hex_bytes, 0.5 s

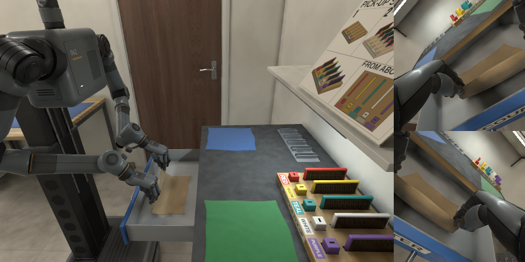R -207 613 657, 11 99 -1, 99 -11 -6, 0, tips 16 40 124, 24 50 125, 6 51 125, -13 47 121. L -192 613 856, 11 99 -1, -99 11 5, 0, tips 15 -43 125, 24 -54 126, 6 -53 125, -13 -48 121. Base. Camera 1379, -2 45 89, 100 5 0

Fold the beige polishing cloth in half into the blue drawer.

80792A8237368157E8FFF8008008008008008008008008008008008008046CE81F8AB7E87F8FFF800800800800800800800800800800800800800800800
